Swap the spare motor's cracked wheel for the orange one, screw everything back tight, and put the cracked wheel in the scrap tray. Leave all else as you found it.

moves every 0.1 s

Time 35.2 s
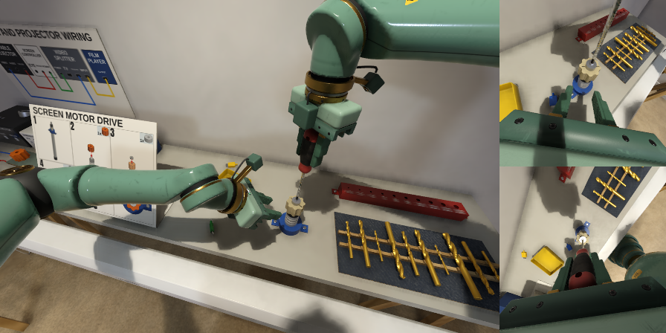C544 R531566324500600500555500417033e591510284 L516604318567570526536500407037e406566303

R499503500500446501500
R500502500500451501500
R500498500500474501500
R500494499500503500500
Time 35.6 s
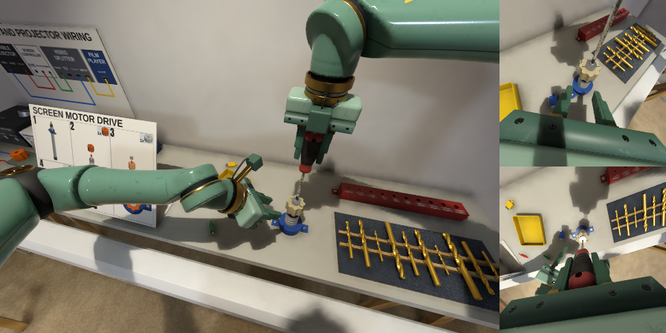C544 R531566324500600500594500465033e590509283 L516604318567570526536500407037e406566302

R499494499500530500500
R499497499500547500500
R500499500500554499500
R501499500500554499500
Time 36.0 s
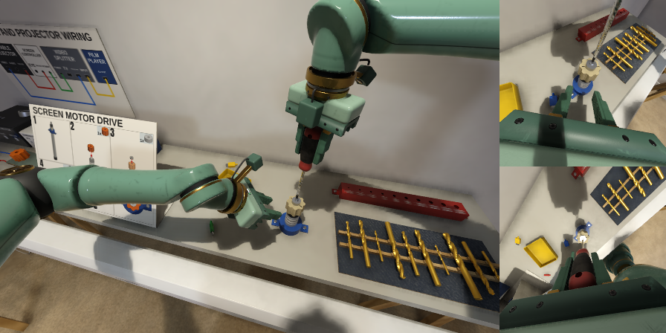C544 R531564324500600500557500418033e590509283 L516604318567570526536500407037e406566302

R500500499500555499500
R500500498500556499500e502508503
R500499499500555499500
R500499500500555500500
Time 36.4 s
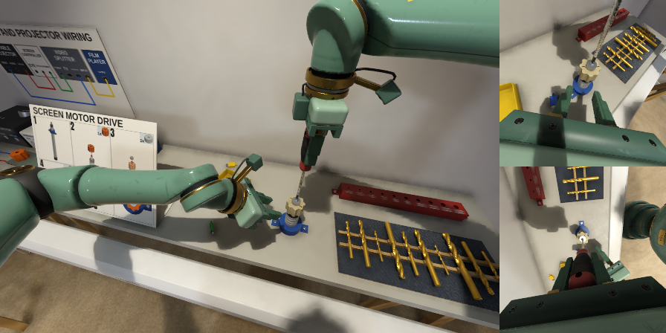C544 R531565324500600500478500403033e591512284 L516605318567570526537500407037e406566302

R500500499500555500500
R500500499500555499500
R500500499500556499500
R500499499500555499500
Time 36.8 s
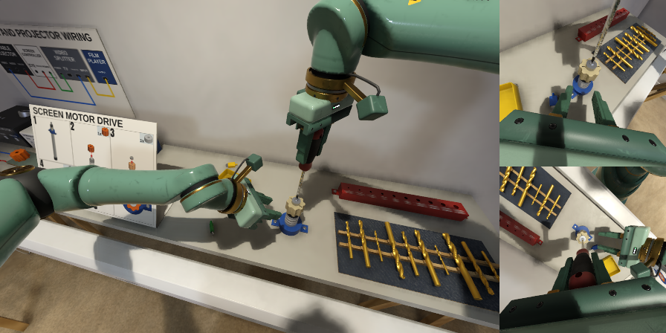C544 R531565324500600500413500451033e592514285 L516605318567570526536500407037e406566302

R500499499500555499500
R500499499500556499500
R500500500500554499500
R500500500500555500500
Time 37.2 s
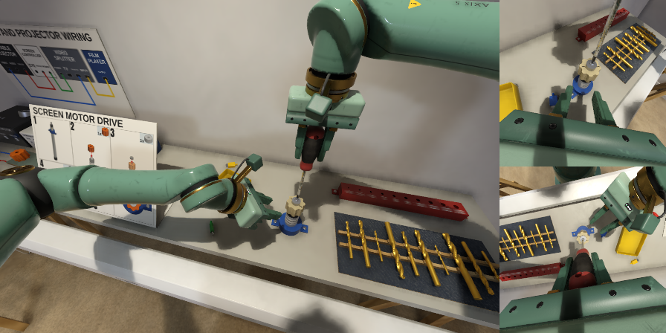C544 R531565324500600500405500531033e592516286 L516605318567570526536500407037e407566302

R499500499500556500500
R500500499499556499500
R499499500499556499500
R499499499500555499500
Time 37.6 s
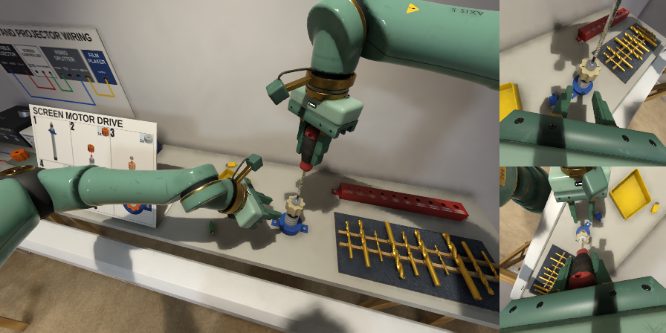C544 R531565324500600500451500587033e592520287 L516605318567570526536500407037e406566302

R500499499500555499500e500512503
R500500500500551499500
R500500500500532500500
R500499500500512500500
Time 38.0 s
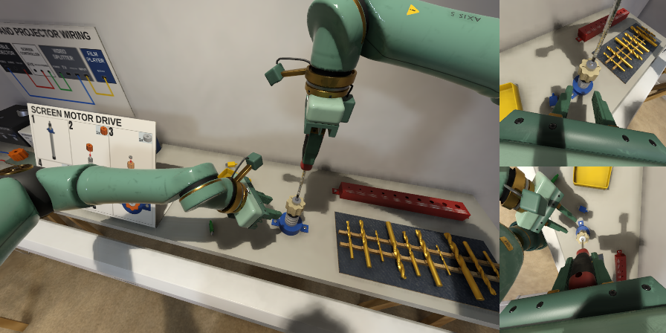C544 R530564324500600500527500596033e592523288 L516604317567570526536500407037e406566302

hold
hold
R500504499500506500500
R500507499500508500500
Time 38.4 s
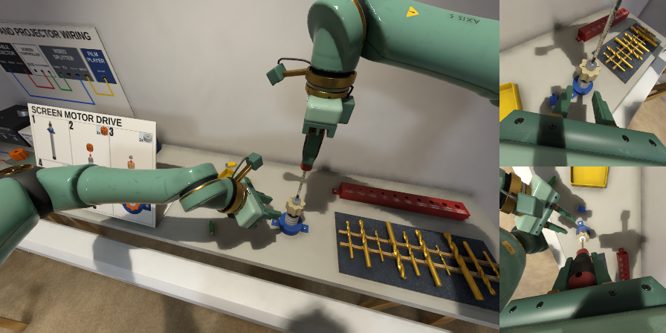C544 R530565324500600500532500595033e592523288 L516604318567570526536500407037e406566302

R500505499500486500500
R500503499500460500500
R500503499500448501500
R500503500500447501500
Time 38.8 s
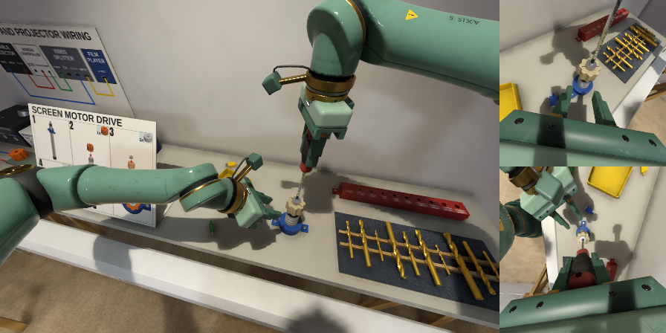C544 R531565324500600500488500599033e592522287 L516604318567570526536500407037e406566303

R500503500500447500500
R500503499500446500500
R500503499500445501500
R501503500500445501500
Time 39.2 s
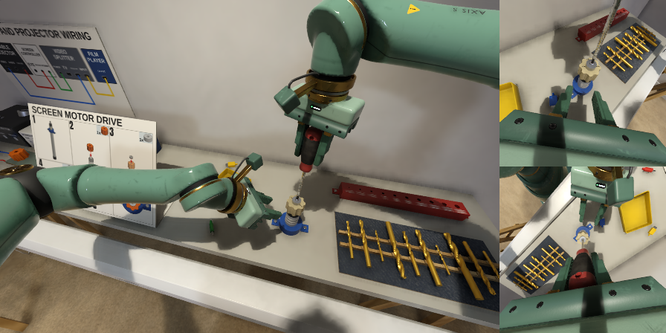C544 R531565324500600500421500561033e592518286 L516604318567570526536500407037e407566303

R500503500500446501500
R500503500500446500500
R500503500500445500500
R500503500500445501500
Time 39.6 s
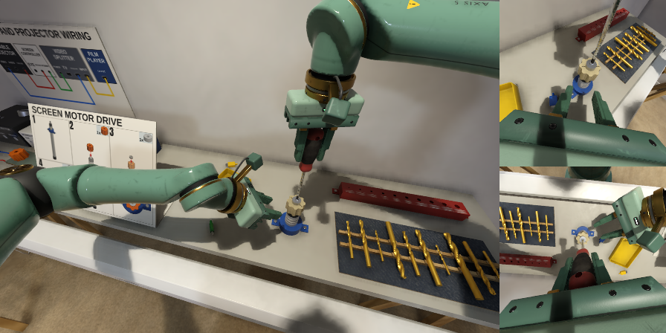C544 R531565324500600500401500485033e592515285 L516604318567570526536500407037e407566303

R501503500500446501500
R500503500500446501500
R500503500500445501500
R500503500500446501500
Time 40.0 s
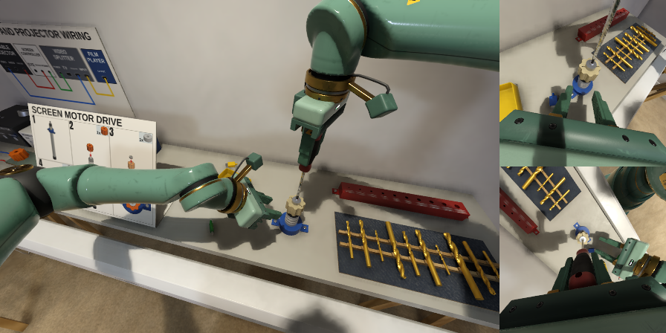C544 R531565324500600500443500418033e591512285 L516604318567570526536500407037e406566303

R500503500500446501500
R500503500500446501500
R500503500500446501500
R500503500500445501500
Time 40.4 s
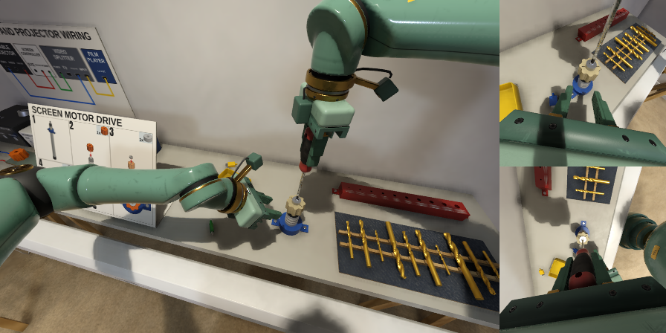C544 R531565324500600500518500402033e591510284 L516604318567570526536500407037e406566303

R499503500500445501500
R499503500500446501500
R499503500500445501500
R500502500500450501500
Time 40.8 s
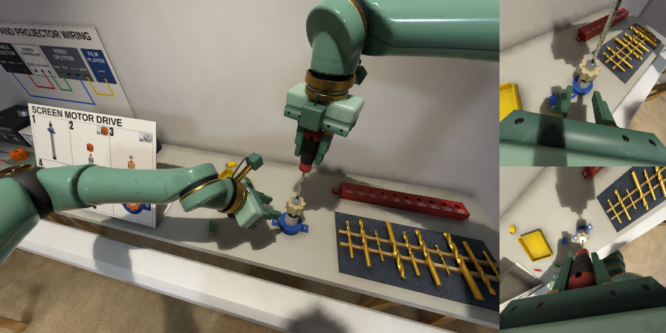C544 R531565324500600500584500445033e590509283 L516604318567570526536500407037e406566303

R500499500500474501500
R500495500500504500500
R500494499500530500500
R499496499500547499500
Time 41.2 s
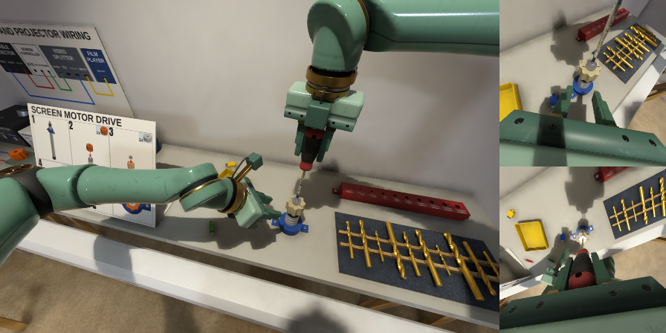C544 R531564324500600500585500447032e590508283 L516604318567570526536500407037e406566302

R500499499500553499500
R500499500500555499500
R500499499500555500500
R500500499500555500500
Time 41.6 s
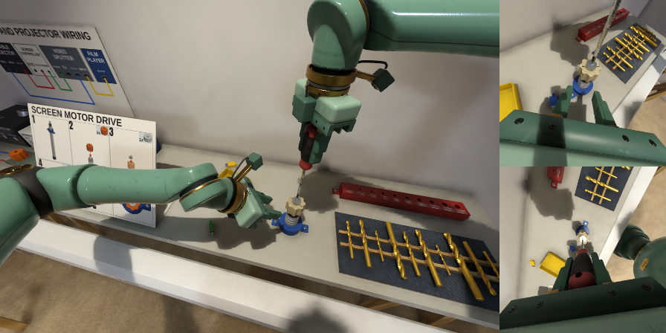C544 R531563324500600500520500402032e591509283 L516604318567570526536500407037e406566302

R500500499500556499500
R500500499500556499500
R500499499500555499500
R500499499500555499500
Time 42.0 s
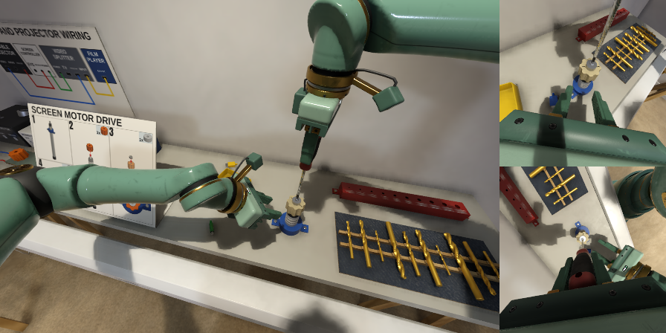C544 R531564323500600500440500420032e591511284 L516604318567570526536500407037e406566302

R500500500500555499500e501507503
R500500499500555499500
R500500499500555499500
R500500499500555499500
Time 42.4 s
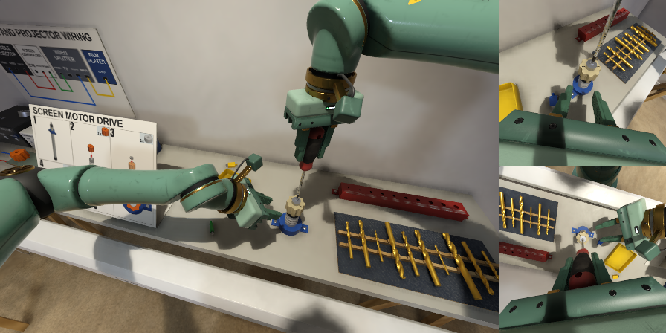C544 R531565324500600500400500490032e591514285 L516605318567570526537500407037e406566302

R500499500500556500500
R500499500500556500500
R500500499500555499500
R499500499500555499500
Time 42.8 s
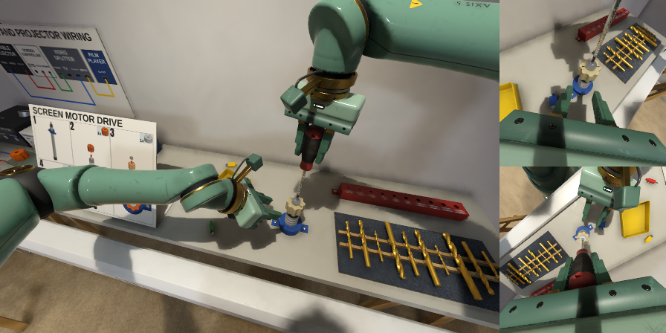C544 R531564324500600500426500567032e592517286 L516604318567570526536500407037e406566302

R499500499499556499500
R500499500499555499500e499510504
R500499500500555499500
R500500499500551499500
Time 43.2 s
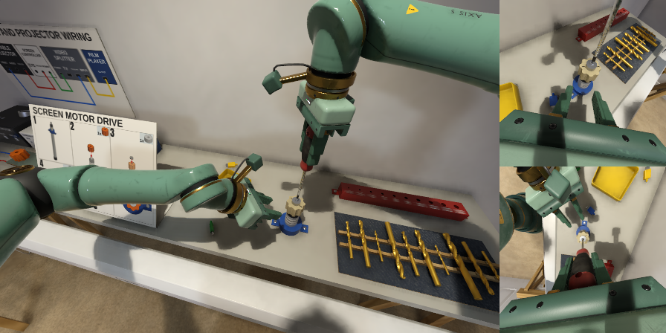C544 R531565324500600500500500600032e592521287 L516604318567570526536500407037e406566302

R500499499500532500500
R500499499500511500500
hold
hold
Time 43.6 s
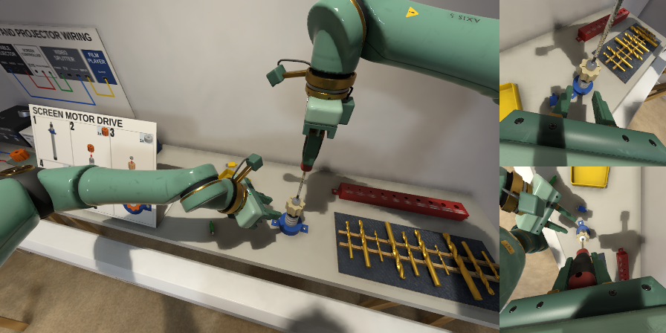C544 R531565324500600500529500596033e592522288 L516605318567570526536500407037e406566302

R499503500500506500500
R499507500500508500500
R500505499500486500500
R500503499500461501500
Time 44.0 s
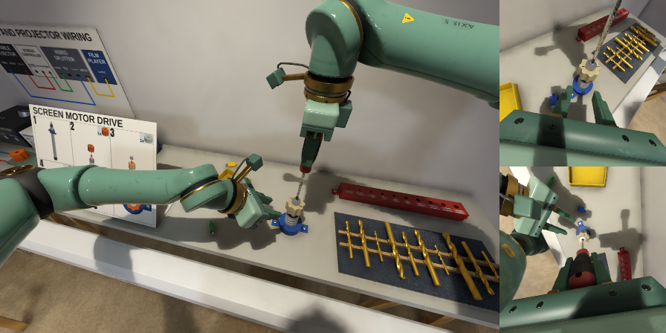C544 R530566324500600500533500595033e592523288 L516605318567570526536500407037e406566302

R500503499500449501500
R500503499500446501500
R500503499500446500500
R500503499500446500500
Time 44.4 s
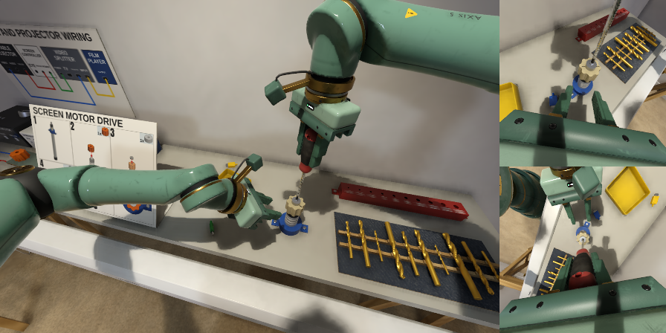C544 R530566324500600500451500587033e592519287 L516605318567570526536500407037e406566302

R501503500500445501500
R501503500500446501500
R501503500500446501500
R500503500500445500500
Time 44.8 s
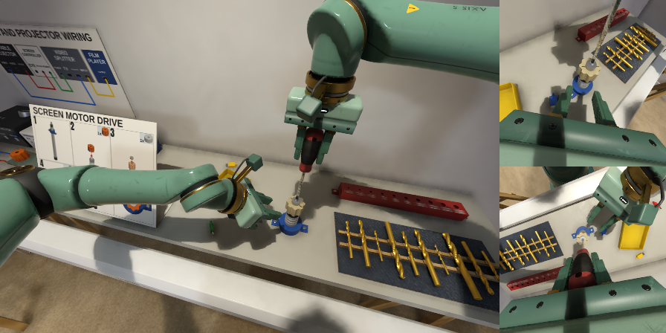C544 R531566324500600500403500525033e592516286 L516605318567570526536500407037e406566303

R500503500500446500500
R500503500500446501500
R501503500500446501500
R501503500500445501500
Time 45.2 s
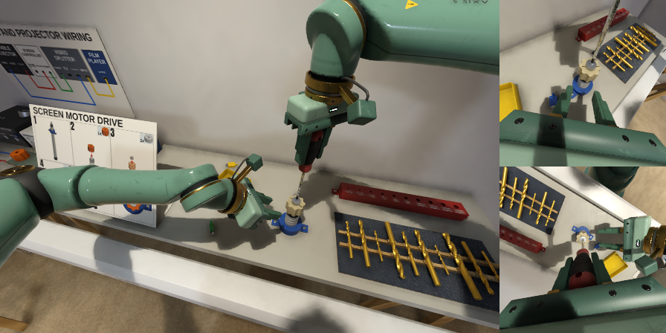C544 R531566324500600500415500448033e591513285 L516605318567570526536500407037e406566303

R500503500500445501500
R500503500500446501500
R500503500500446501500
R500503500500446501500
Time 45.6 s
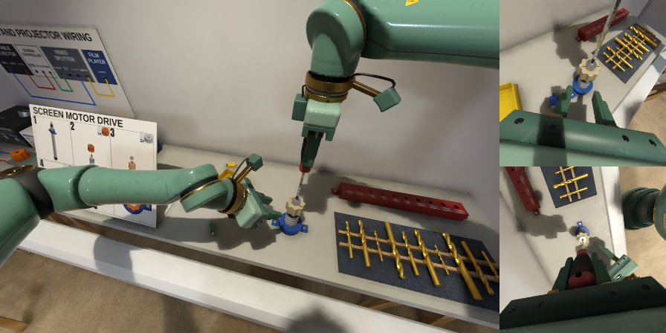C544 R531566324500600500478500402033e591511284 L516604318567570526536500407037e407566303

R500503500500445501500
R500503500500445501500
R500503500500446501500
R499503500500445501500
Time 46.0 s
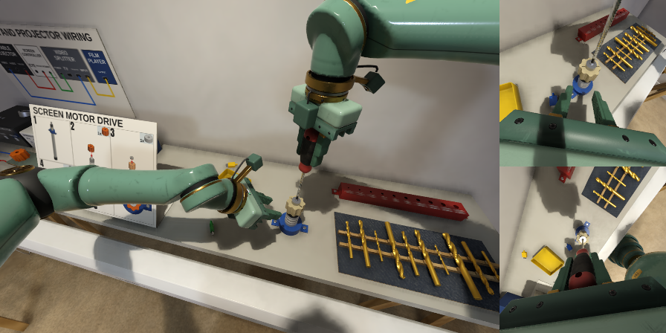C544 R531566324500600500547500411033e591510284 L516604318567570526536500407037e407566303

R499503500500445501500
R499502499500451501500
R500498499500475501500
R500495499500503501500
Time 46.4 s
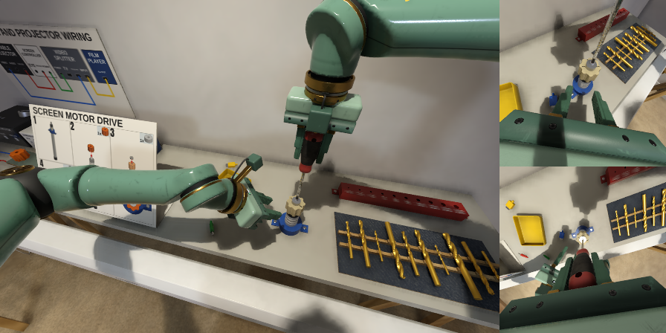C544 R531566324500600500594500465033e590508283 L516605318567570526536500407037e407566302

R500494500499530500500
R500496499500547499500
R500499499500553499500
R500500499500555499500
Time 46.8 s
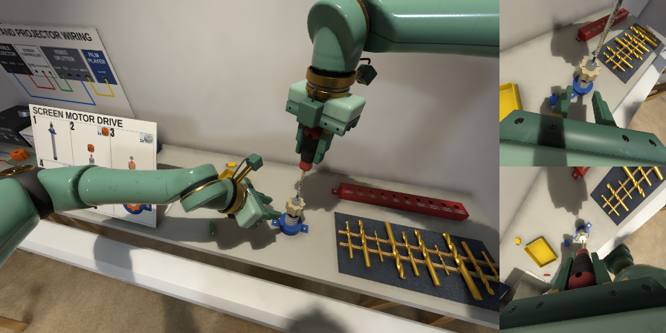C544 R531564324500600500557500418033e590508283 L516604318567570526536500407037e407566302

R500500500500555499500
R500499499500555499500
R500499499500556500500
R500500499500555500500
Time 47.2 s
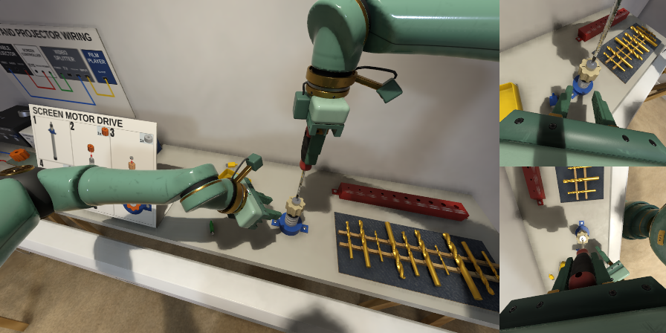C544 R531564324500600500488500401033e591510284 L516604318567570526536500407037e407566302

R500500499500556499500
R500499499500556499500e502507502
R500500499500555499500
R500500499500555499500
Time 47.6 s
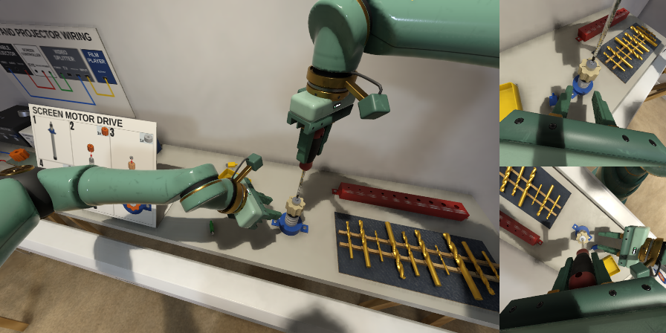C544 R531564324500600500413500451033e592512284 L516604318567570526536500407037e407566302

R500499499500555499500
R499499499500555499500
R500500500499555500500
R500500500500555500500
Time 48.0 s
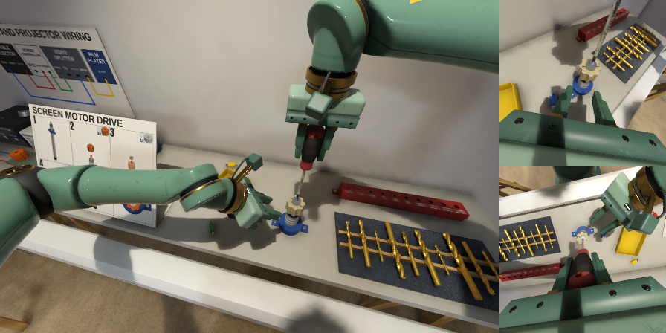C544 R531564324500600500405500532033e592515285 L516604318567570526536500407037e407566302

R500499499500555499500
R499499499499555499500
R499499500500555499500
R500500500500555499500
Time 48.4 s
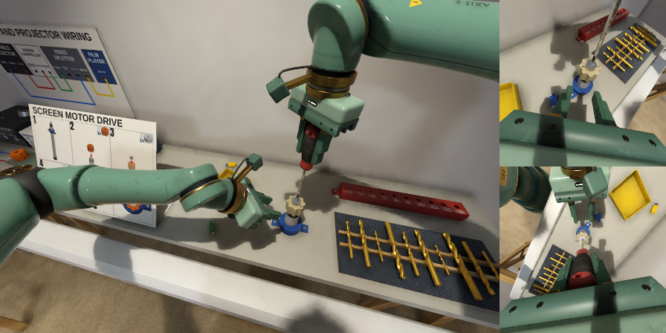C544 R531564324500600500460500592033e592517286 L516604318567570526536500407037e407566302

R500500499500555499500e500511504
R500500499499552500500
R499500499499533500500
hold
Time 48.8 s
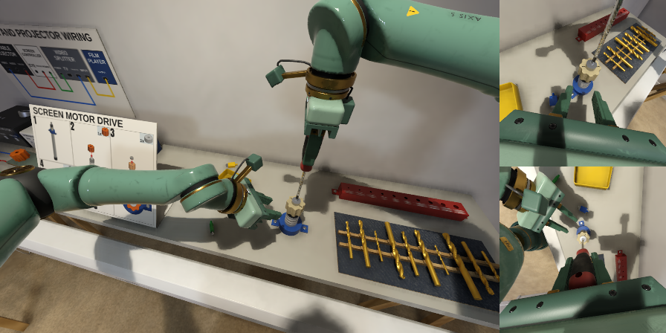C544 R530565324500600500527501596033e592522287 L516605318567570526536500407037e406566302

R500499500
hold
R500500499501501500500
R500503500501506500500
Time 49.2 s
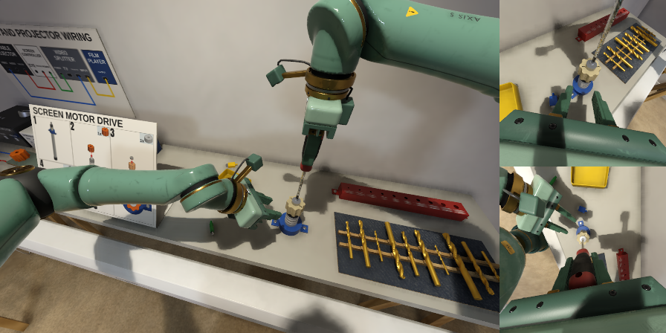C544 R530565324500600500530500595033e592522287 L516605318567570526536500407037e406566302

R500506500500507500500
R500504499500486500500
R500502499500461500500
R500502499500449500500
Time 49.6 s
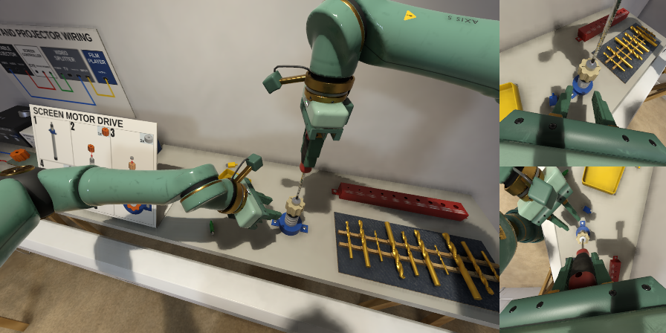C544 R530566324500600500498500600033e592521287 L516605318567570526536500407037e407566303

R500502499500447500500
R500502499500446501500
R501502499500446501500
R500502499500446501500
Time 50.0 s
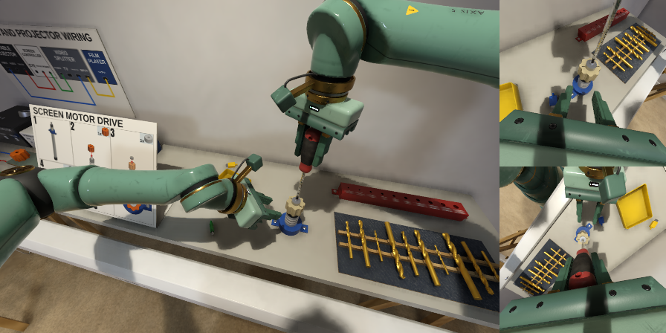C544 R531566324499600500427500569033e592518286 L516605318567570526536500407037e406566302

R500502500500446500500
R500502500500446500500
R501502500501445501500
R501502500501445501500
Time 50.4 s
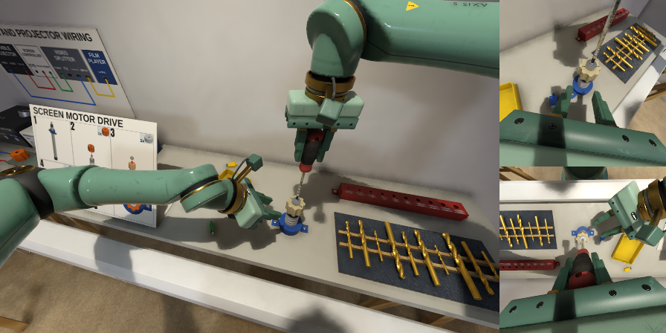C544 R531566324500600500400500495033e592515285 L516605318567570526536500407037e407566302

R501502500501446501500
R500502500501445500500
R500502500501445500500
R500502501500446501500
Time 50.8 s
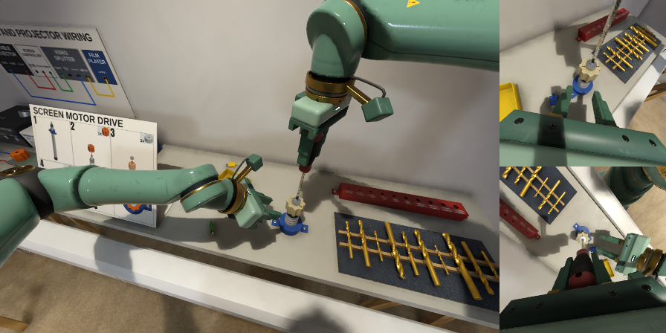C544 R531566324500600500435500424033e591512285 L516605318567570526536500407037e407566303

R500502501500446501500
R500502500501446501500
R500502500501446501500
R499502501500446501500
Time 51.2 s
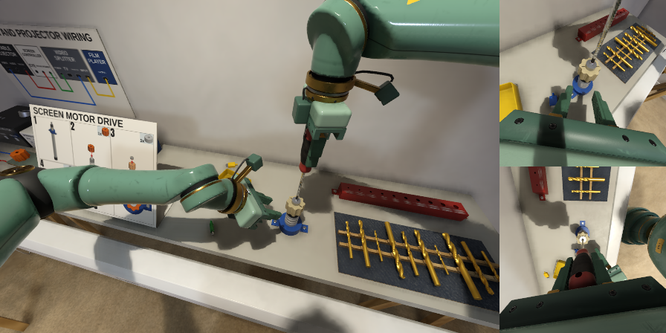C544 R531566324500600500509500400033e591510284 L516605318567570526536500407037e406566303

R499502501500445501500
R499502500500446501500
R499502500501445501500
R499502500501445501500
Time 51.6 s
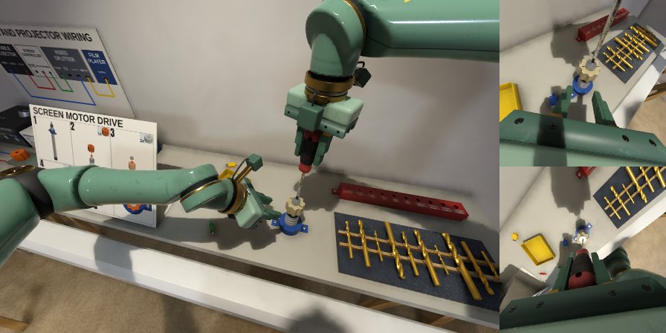C544 R531566324500600500578500437033e590509284 L516605318567570526536500407037e406566303

R499502500500450501500
R499498500500475501500
R500494500500503500500
R500493499500529500500
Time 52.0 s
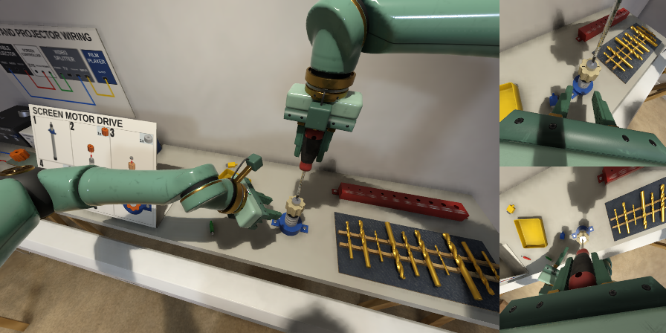C544 R531564324500600500589500455033e590508283 L516605318567570526536500407037e406566302

R500497498500547500500
R500499499500554500500
R500500500500555499500
R500500500500555499500
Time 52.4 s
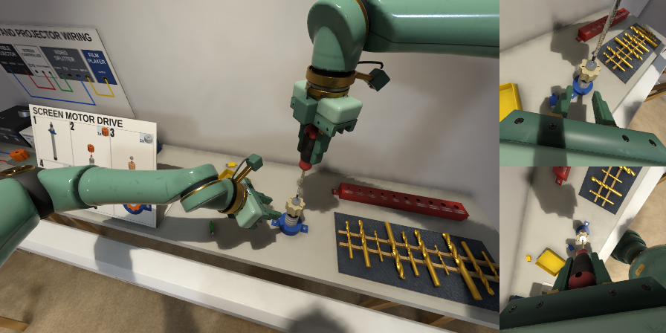C544 R531564324500600500539500408033e590509283 L516605318567570526536500407037e406566302

R500499499500555499500
R500499498500556499500
R500500498500555500500
R500500499500556500500
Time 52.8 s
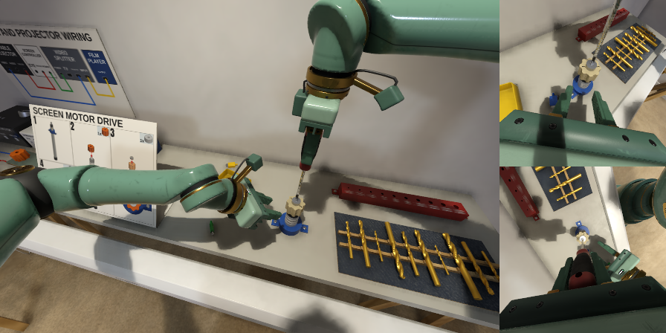C544 R531564324500600500458500409033e591510284 L516605318567570526536500407037e407566302

R500499500500555499500
R500499499500555499500
R500500499500556499500
R500500499500556499500e501508503
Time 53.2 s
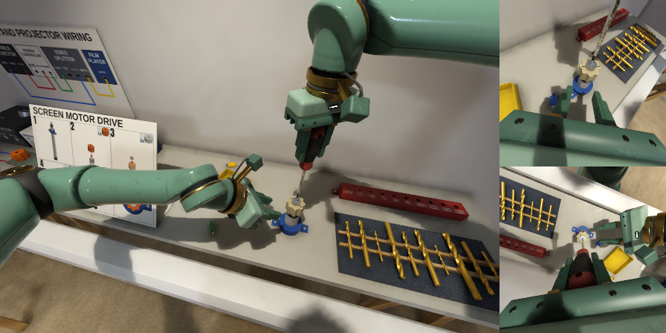C544 R531564324500600500402500480033e591512284 L516605318567570526536500407037e407566302

R500499499500555500500
R500500499500555500500
R499500499499555499500
R499499500499555499500
